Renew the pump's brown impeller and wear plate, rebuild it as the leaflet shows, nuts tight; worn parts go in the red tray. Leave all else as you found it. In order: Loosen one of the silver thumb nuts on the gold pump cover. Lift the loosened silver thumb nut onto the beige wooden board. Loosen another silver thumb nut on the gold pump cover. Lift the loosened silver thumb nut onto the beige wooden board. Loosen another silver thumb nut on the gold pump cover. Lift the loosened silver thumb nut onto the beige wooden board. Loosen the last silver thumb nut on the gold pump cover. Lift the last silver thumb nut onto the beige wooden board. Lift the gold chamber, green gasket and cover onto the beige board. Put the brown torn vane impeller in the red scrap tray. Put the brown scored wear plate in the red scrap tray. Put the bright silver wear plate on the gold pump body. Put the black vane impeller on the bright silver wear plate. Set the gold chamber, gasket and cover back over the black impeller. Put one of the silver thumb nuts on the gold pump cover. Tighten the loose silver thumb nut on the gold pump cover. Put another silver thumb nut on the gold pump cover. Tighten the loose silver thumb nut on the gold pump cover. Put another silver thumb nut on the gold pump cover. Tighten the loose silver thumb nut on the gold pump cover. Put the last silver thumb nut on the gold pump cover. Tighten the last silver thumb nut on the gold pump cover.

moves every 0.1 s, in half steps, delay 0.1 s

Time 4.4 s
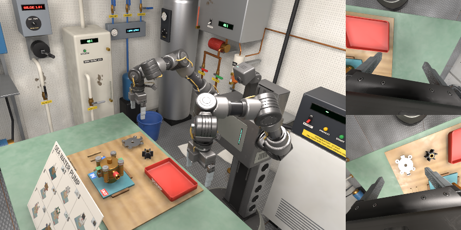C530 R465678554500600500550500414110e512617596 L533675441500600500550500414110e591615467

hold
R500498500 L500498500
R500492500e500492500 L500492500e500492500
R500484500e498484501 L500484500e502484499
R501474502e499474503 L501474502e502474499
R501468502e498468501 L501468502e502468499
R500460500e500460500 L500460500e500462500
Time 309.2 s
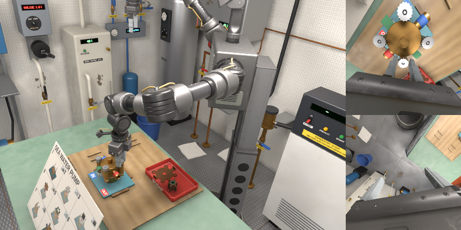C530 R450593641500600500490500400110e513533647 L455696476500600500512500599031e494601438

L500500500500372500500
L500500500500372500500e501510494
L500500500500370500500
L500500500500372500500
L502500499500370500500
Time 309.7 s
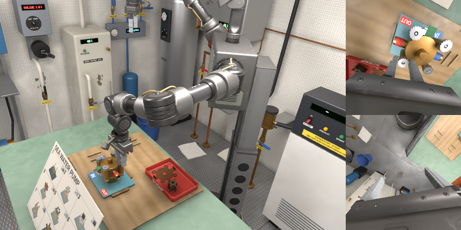C530 R450593641500600500490500400110e513533647 L455696476500600501416500554031e495604437

L500500500500370500500e500496500
L500500500500372500500e497488502
L498498501500372500500
L501498502500372500500
L500500500500370500500e498496501
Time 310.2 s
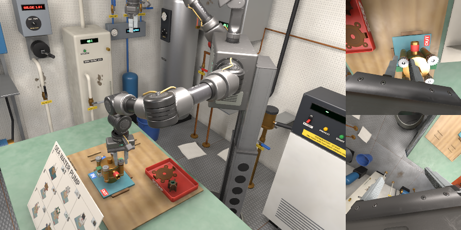C530 R450593641500600500490500400110e513533647 L455695476499600500415499448031e495605437

L502500499500370500500
L500500500500370500500e497496502
L500500500500388500470
L500500500500470500500
L500500500500562500500
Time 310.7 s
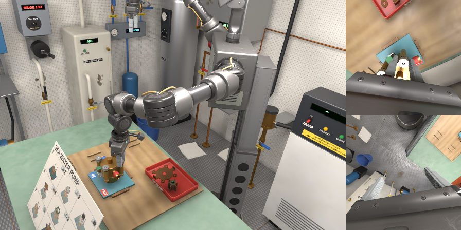C530 R450593641500600500490500400110e513533647 L455696476500600499486499401026e495604437

L501500502500616500500
L501500502500630500500e498488501
L501500502500630500500
L501500502500630500500
L501500502500632500500e497486507
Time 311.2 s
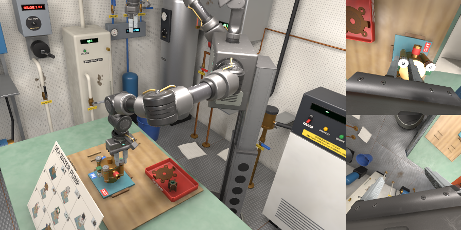C530 R450593641500600500490500400110e513533647 L455696476499600500407499464025e495602437

L501500502499630498500
L501500502499630498500
L501500502500628500500e495486508
L501500502500630500500
L501500502500630500500
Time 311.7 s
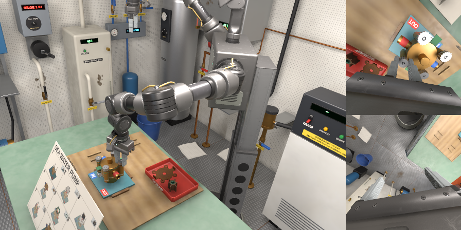C530 R450593641500600500490500400110e513533647 L455696476500600500428499569025e494598438

L501500502500630500500
L501500502500630500500e494484509
L501500502500628500500
L501500502500630500500
L501500502500630500500e500502500
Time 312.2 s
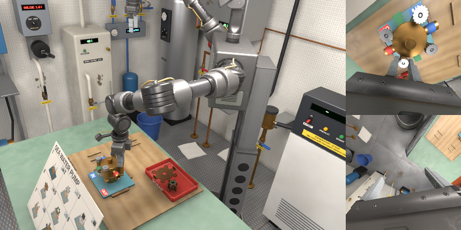C530 R450593641500600500490500400110e513533647 L455696476500600501530499595025e493595440

L501500502500630500500
L501500502500630500500
L501500502500630500500e498502501
L501500502500630500500
L501500502500630500500
